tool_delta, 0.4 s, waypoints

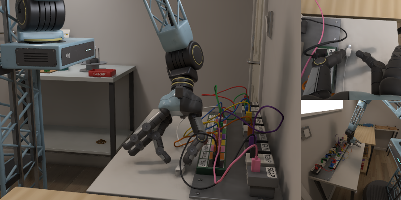R 68 353 918, -10 82 -56, -98 2 20, 29, tips 0 -27 176, 30 124 158, 0 25 178, -30 123 158. Base. Camera 394, 0 22 97, 100 0 0

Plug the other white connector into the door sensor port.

R500492498497509499500t500500499i500501500m500500500r500502499 B500500500
